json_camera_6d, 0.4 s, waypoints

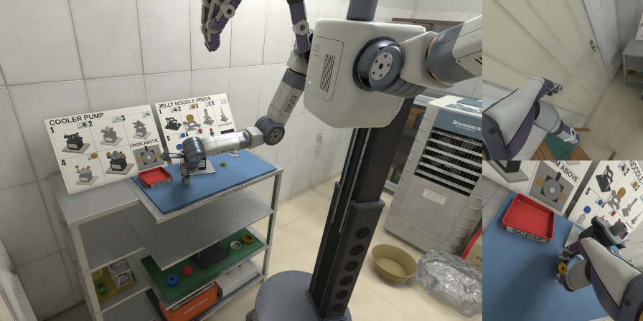R -227 86 1177, -6 88 47, -33 -46 82, 17, tips 16 31 124, 23 62 124, 6 65 125, -10 43 56, -22 42 51. L 22 -148 348, -6 88 47, 97 -5 22, 96, tips 15 12 123, 21 -106 124, 4 -106 125, -13 -107 122, -28 -104 102. Camera 676, 6 -88 -47
{"right": {"position": [-0.227, 0.086, 1.177], "rotation": [-0.943, 0.106, -0.314, -0.327, -0.461, 0.825], "gripper": 0.017, "thumb": [0.016, 0.031, 0.124], "index": [0.023, 0.062, 0.124], "middle": [0.006, 0.065, 0.125], "ring": [-0.010, 0.043, 0.056], "little": [-0.022, 0.042, 0.051]}, "left": {"position": [0.022, -0.148, 0.348], "rotation": [-0.218, -0.467, 0.857, 0.974, -0.051, 0.220], "gripper": 0.096, "thumb": [0.015, 0.012, 0.123], "index": [0.021, -0.106, 0.124], "middle": [0.004, -0.106, 0.125], "ring": [-0.013, -0.107, 0.122], "little": [-0.028, -0.104, 0.102]}}

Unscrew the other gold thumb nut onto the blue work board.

{"right": {"position": [-0.228, 0.096, 1.183], "rotation": [-0.949, 0.100, -0.300, -0.311, -0.464, 0.830], "gripper": 0.004, "thumb": [0.017, 0.031, 0.124], "index": [0.022, 0.062, 0.124], "middle": [0.006, 0.064, 0.125], "ring": [-0.011, 0.043, 0.056], "little": [-0.021, 0.041, 0.051]}, "left": {"position": [0.023, -0.149, 0.348], "rotation": [-0.218, -0.467, 0.857, 0.974, -0.051, 0.221], "gripper": 0.096, "thumb": [0.015, 0.012, 0.123], "index": [0.021, -0.106, 0.124], "middle": [0.004, -0.106, 0.125], "ring": [-0.013, -0.107, 0.122], "little": [-0.028, -0.104, 0.102]}}
